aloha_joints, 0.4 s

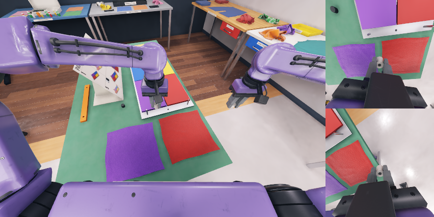R joints 169 54 19 118 -28 -94 62, 420 -310 182, 0 0 -100, 0 -100 0, 21. L joints 141 17 56 105 -19 -84 88, 421 30 183, 0 0 -100, -1 -100 0, 19. Torso joints 656. Base. Head 0 54. Camera 123 0 562, 58 0 -81, 0 -100 0
[2.467, 0.303, 0.985, 1.826, -0.335, -1.465, 1.528, 0.21, 2.954, 0.946, 0.330, 2.058, -0.487, -1.639, 1.087, 0.22, 0.656, 0.000, 0.000, 0.000, 0.002, 0.949]

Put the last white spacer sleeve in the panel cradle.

[2.453, 0.325, 0.934, 1.831, -0.372, -1.428, 1.552, 0.00, 2.683, 0.875, 0.560, 1.964, -0.523, -1.599, 1.078, 0.00, 0.656, 0.000, 0.000, 0.000, 0.002, 0.948]
